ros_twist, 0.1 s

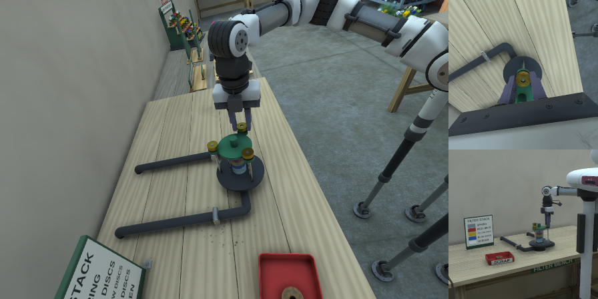R 751 94 180, 0 0 -100, -100 3 0, 28. Base. Camera 673 526 534, 23 -68 -70, -97 -14 -19

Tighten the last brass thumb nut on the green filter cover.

twist: {linear: {x: 0.000, y: 0.000, z: 0.000}, angular: {x: 0.00, y: 0.00, z: 0.00}}
gripper: {position: 0.043}
cmd_vel: {linear: {x: 0.000, y: 0.000}, angular: {z: 0.00}}
